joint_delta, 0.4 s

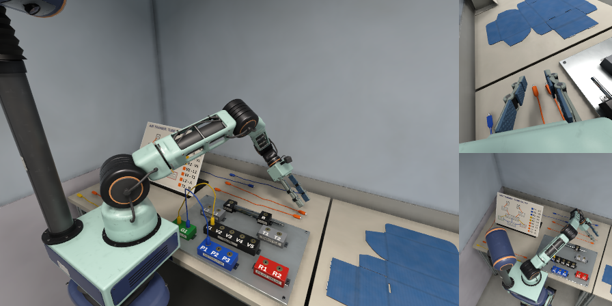R joints 30 66 32 72 -85 80 -49, 581 -342 82, -16 -75 -64, -98 21 1, 46. Torso joints 410. Base. Camera -251 -463 617, 80 46 -39, 51 -86 2

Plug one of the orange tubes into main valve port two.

R489512483546429469537500 B500500500
